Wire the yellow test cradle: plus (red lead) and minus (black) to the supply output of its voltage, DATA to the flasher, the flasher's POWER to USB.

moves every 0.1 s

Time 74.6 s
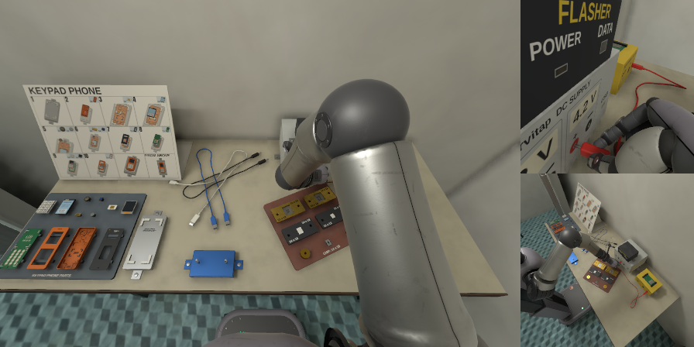C553 R544634355501580560600499500000t510530604i514547606m505538553r492536547e528535294

hold
hold
hold
R498500502t503517494i503482492
Rt499500500i500499500
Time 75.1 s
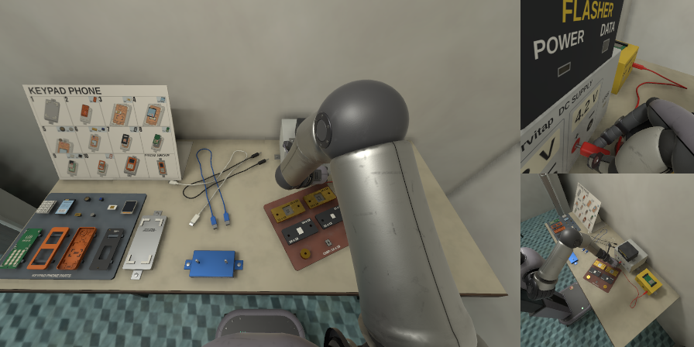C553 R544634355501580560600499500000t510530604i515547606m505538553r492536547e528535294

Rt500498500i499501500
R498500501t500497500i499502500
R499500496t501497499i500503499
R500500491t501495500i499506499m500500502r500499502
R500500488501500500500t502497500m500500503r500498505
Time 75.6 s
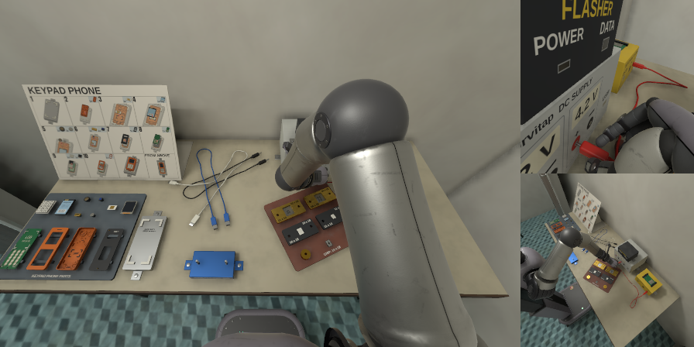C553 R544634353500580560600499500008t510525603i513553605m506538554r492536548e528535293

R500500487t502499501i499503500m500500504r500498506
R500500487501499501500m500499506r500499505e500496498
R500500487501499501500e501496498
R500500491m500500504r500500502
hold
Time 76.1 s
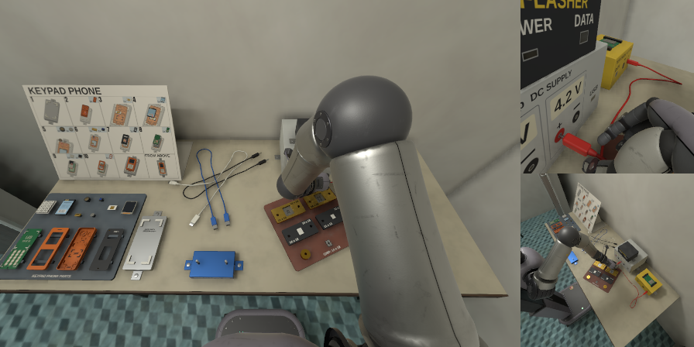C553 R544635349499579561600500501009t512524604i512555605m506537561r492534555e527534292

Rm500500502
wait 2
R498501499t501505500i501495500
R498503499
R497503499i500495500
Rt500504500i500495500
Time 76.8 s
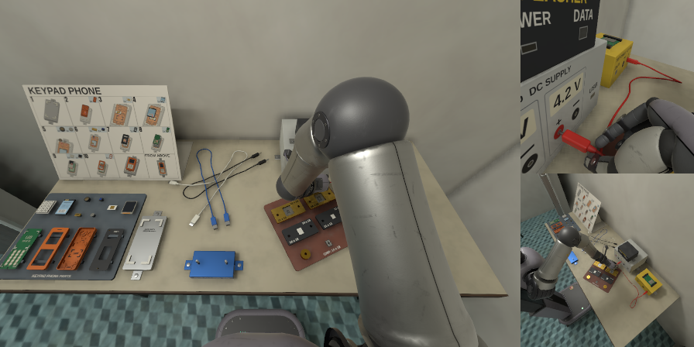C553 R543636348499579561600500501002t513529604i513550605m506537562r492534555e527534293

Rt500504500i501495500
Rt500504500i501494500
R500499501t500504500i501494499
R500498503t500505500i501494499
R499498506t500505500i501494498
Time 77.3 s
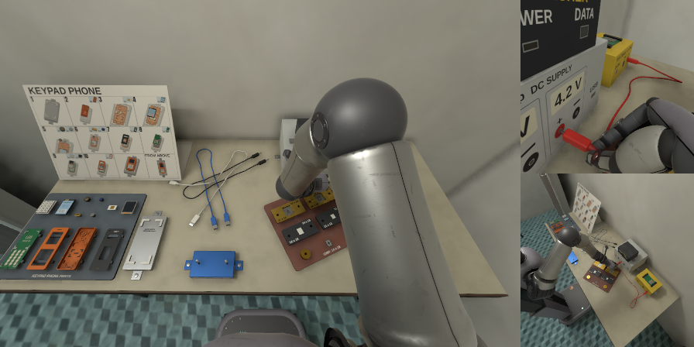C553 R543636349499579561600500501000t513533605i514545606m506537562r492534555e527534293

R499498507t500506499
R499498508t501506499i500497499
R498499509t502509497i501492498m500500499
R498500511t503514495i502486495m500500497r500500497
R498501512t503517493i503482492
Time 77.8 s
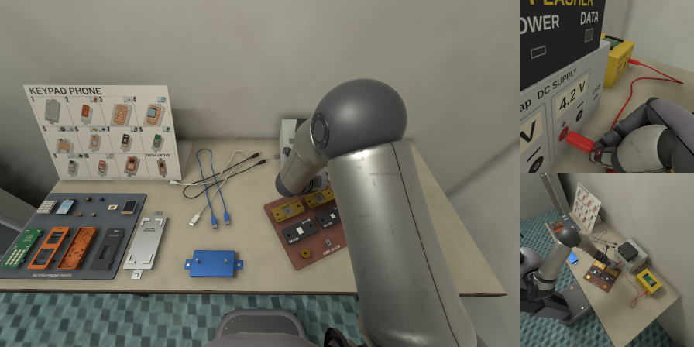C553 R543635351499579561600500501000t511536605i514543605m506537561r492534554e527535294

R498501512t503517493m500500497
R498500511m500500497r500500498
Rr500500498
Rm500500497r500500498
Rr500500498
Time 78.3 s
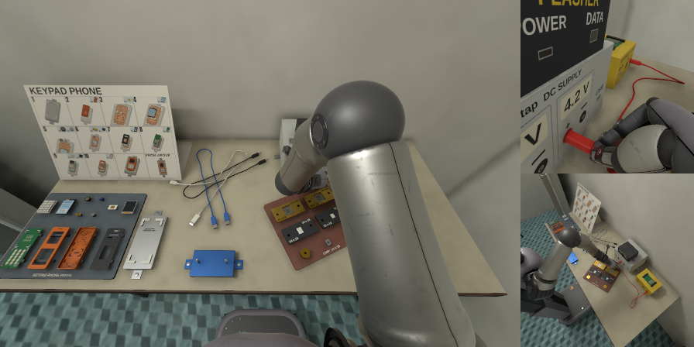C553 R543635352500579561600500500000t511537604i515543606m506537556r492534550e527535294

Rm500500497r500500498
R498500506t503513495i502485494m500500499
R498500504t502502498i500496498m500500503r500500502
R499500502t502490500i499509500m500500505r500499505
R499500500t501486500i498514500m500500505
R499500499t501486500i499515499m500500505r500500504
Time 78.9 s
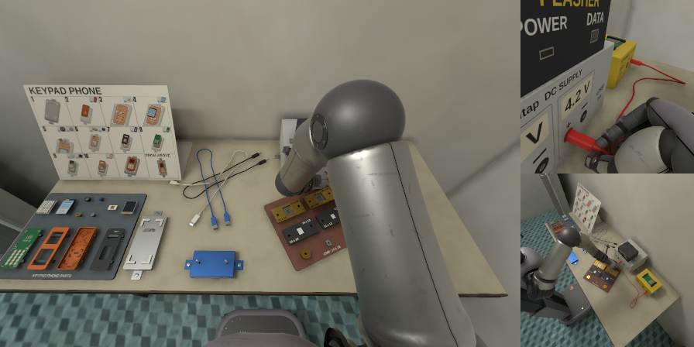C553 R543635351499579561600500501004t512526604i513550605m506537560r492533553e527535293

Rt500492500i499514499m500500503
R500497497t500497500i499507499
R500492495i500500501
R499484491t500501500i500497501
R499474485t500501500e504477484
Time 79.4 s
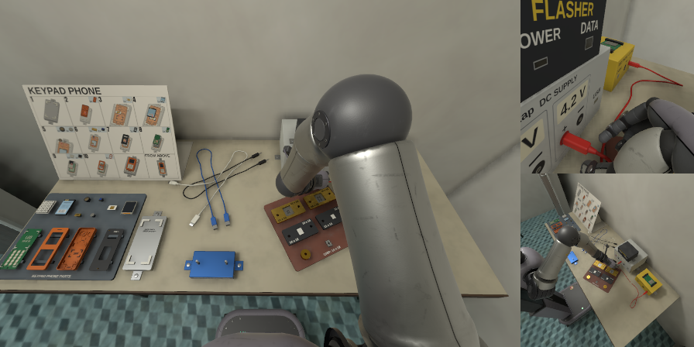C553 R543632349499579561600500501013t512522604i513558605m506537562r492534555e527533292

R499469481e505472479
R500470480e505473479
R500477484e503480483
Re502489490
hold
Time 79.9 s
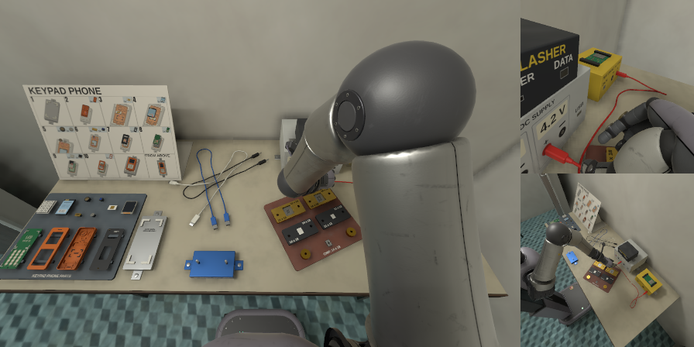C553 R543623343499579561600500501012t512522604i513557605m506537562r492534555e529523284

hold
hold
hold
B501506500
B504517500
B507530500
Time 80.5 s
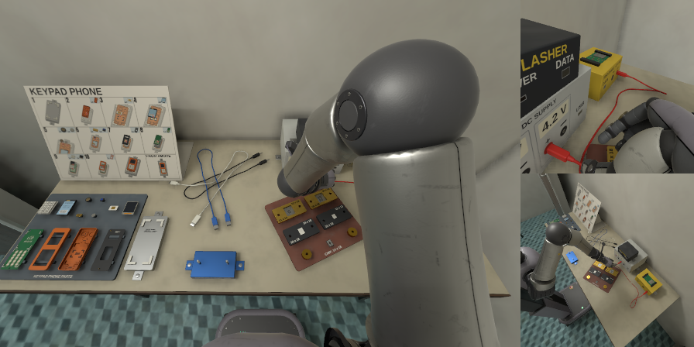C553 R543623343499579561600501501012t512522604i513557605m506537562r492534555e527523284

B510541500
B512550500
B514558500
B515563500
B516565500
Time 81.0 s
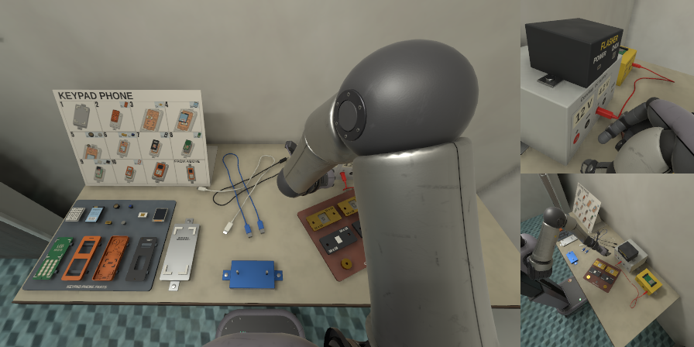C553 R543623343499579561600500501012t512522604i513557605m506537562r492534555e528523284

B516564500
B515561500
B514556500
B512549500
B509540500
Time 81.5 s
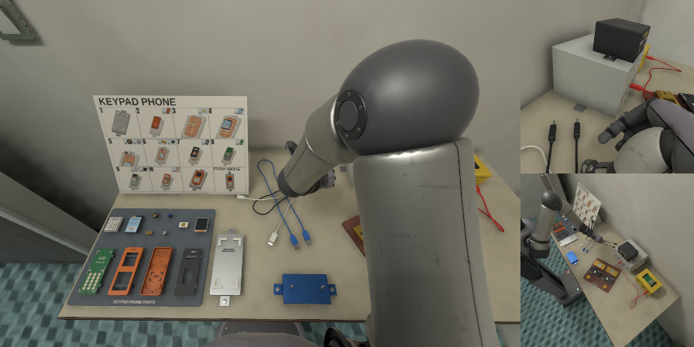C553 R544623343499579561600500501012t512522604i513557605m506537562r492534555e529523284

B506528500
B504516500
hold
hold
hold
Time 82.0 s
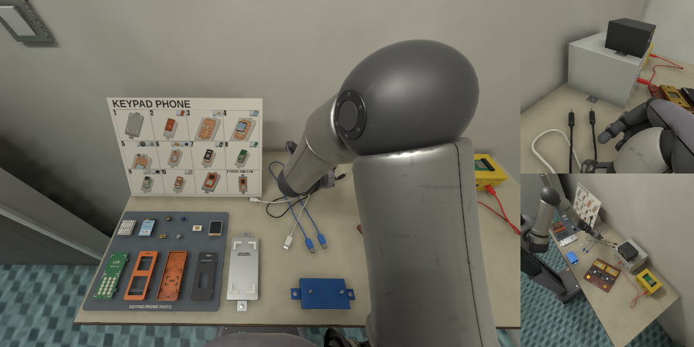C553 R543623343499579561600500501012t512522604i513557605m506537562r492534555e529523284

hold
hold
R500499502500504501500
R504499504500508502500
R507499507500515503500
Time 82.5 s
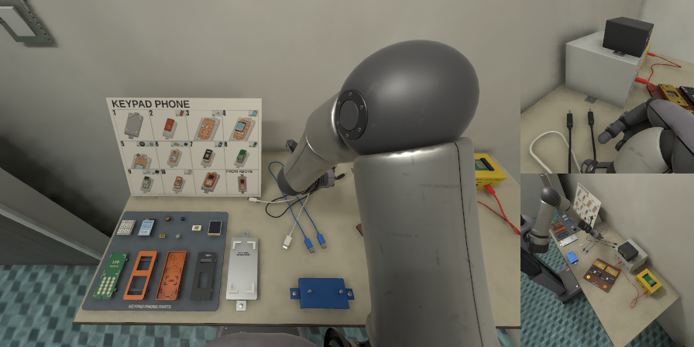C553 R544623344501579561600501497012t512522604i513557605m506537562r492534555e529523285

R509499509500520504500
R510499510501523504500
R510500511501524505500
R511501511502524505500
R511502511502524505500
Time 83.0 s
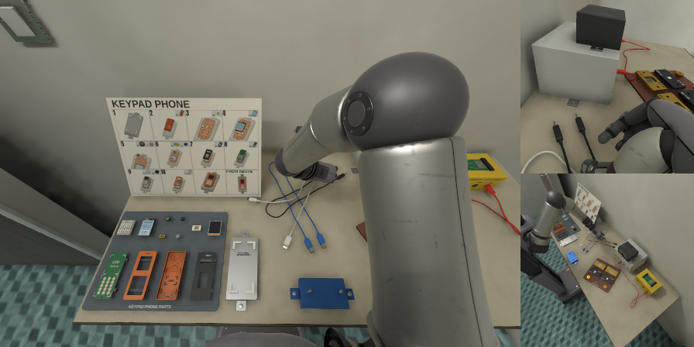C553 R548623348515579560594508467012t512522604i513557605m506537562r492534555e533527289

R511505511502524504500
R511507511503524504500
R511510512503524504500
R511511512504524504500
R511512512504524503500
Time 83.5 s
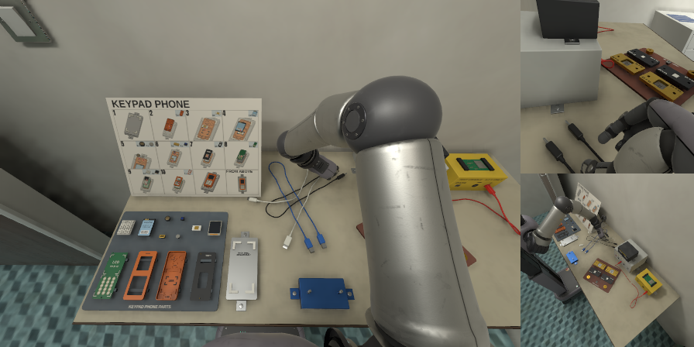C553 R554626353530578555576515437012t512522604i513557605m506537562r492534555e537536295

R510513511504523503500
R509512509503520502500
R507509507503515502500
R504505504502509501500
hold
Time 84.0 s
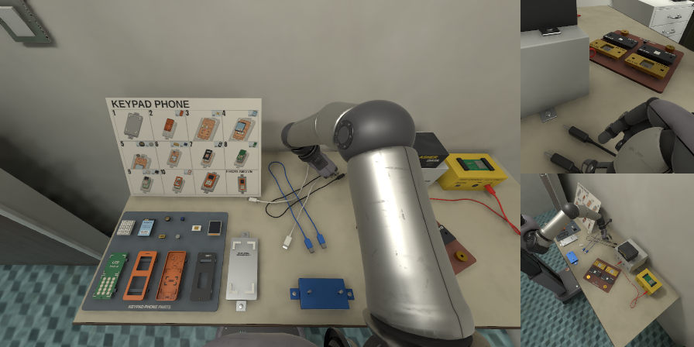C553 R558631357541577548556520420012t512522604i513557605m506537562r492534555e538545300

hold
hold
R502504503
R505509508
R510517515
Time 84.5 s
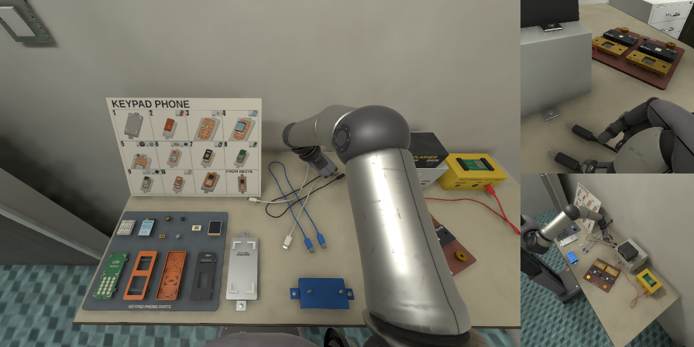C553 R559633359542577548555521419012t512522604i513557605m506537562r492534555e539548301

R513521519
R511521516
R508517510
R504512505
R501508502
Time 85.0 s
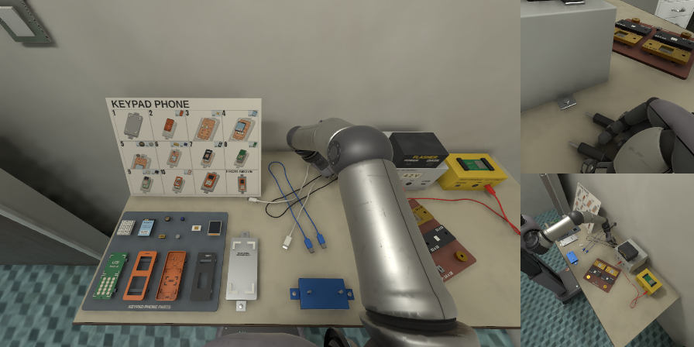C553 R563641364542577548555521419012t512522604i513557605m506537562r492534555e540558304

hold
hold
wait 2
R500499499t500504500i500495500
R500500499
Rt500504500i500495500
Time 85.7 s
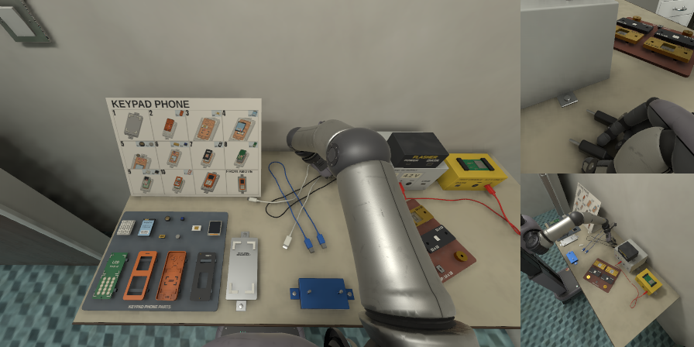C553 R563641364541577548555521419008t513525604i513553605m506537562r492534555e540560304

Rt500504500i501495500
Rt500504500i501495500
Rt500504500i501495500
Rt500503499i500496499
Rt501512496i502489495m500500498r500500499
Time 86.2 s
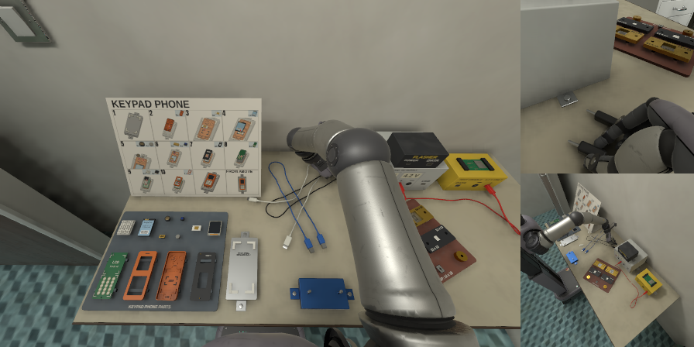C553 R563642364541577548555521419002t513528605i513549606m506537562r492534555e540560304

Rt502519492i503481491m500500497r500500497
Rt503522491i504480490
R499497499i503480490m500500497r500500498
R499492499i502480490r500500498
R500483497t502518492m500500497r500500498
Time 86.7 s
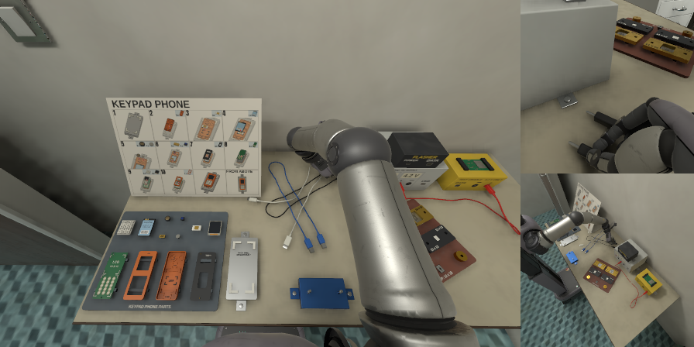C553 R563641364541577548555521419000t514532603i514543603m506537558r492534552e540559304

R503464493500498499500t501515494i503487494r500500498e508466492
R508449484499495499500t501516493m500500497r500500498
R516444472499490499500i503487494r500500498
R524448462498486498500t503517492i503486493m500500498r500501498
R531455456497483498500t503518492i503485492m500501498
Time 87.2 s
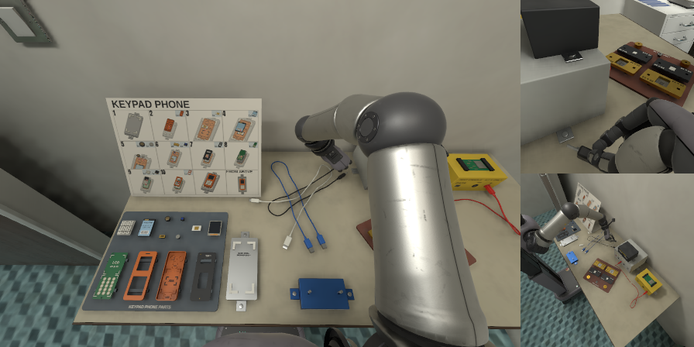C553 R568623357538577552563519425000t512533603i514543604m506537554r492534549e545538297

R537463454496481497500r500501499
R544472454496479496500r500501499
R549481454496478496500
R553489456496477496500e524471462
R555497459496477496500e525480467
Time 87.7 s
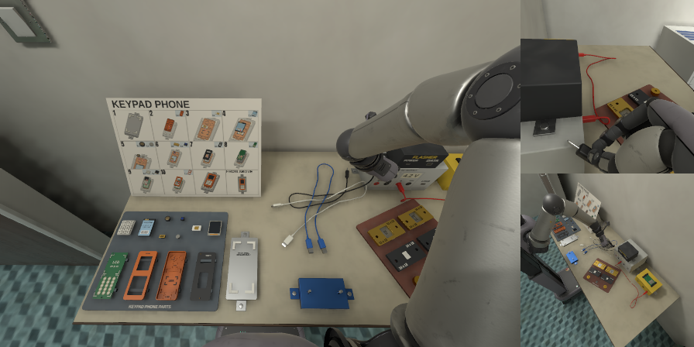C553 R586612340525578558584512447000t513533603i515543604m506538553r492536547e554519280

R555504464497477495500e521488476
R554511469498477495500e515497488
R552519475498477495500e526506496
R548530482498477495500
R543543492498477495500
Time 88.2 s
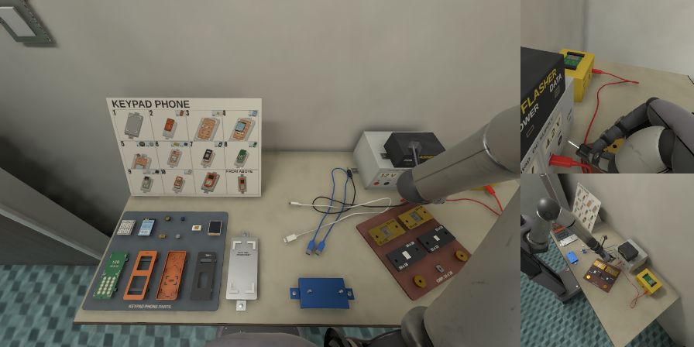C553 R609617328510579561597505477000t513533603i515543604m506538553r492536547e566518274

R536549501499479495500
R528545505500483496500
R518533506501488497500e538534498
R509518504501493498500e522521497
Re511510497
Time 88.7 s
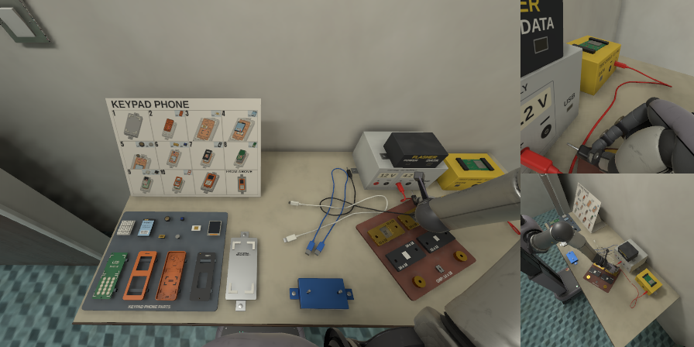C553 R619634329500579562600501499000t513533603i515543604m506538553r492536547e586532273

R500501500500499499500
hold
hold
hold
hold
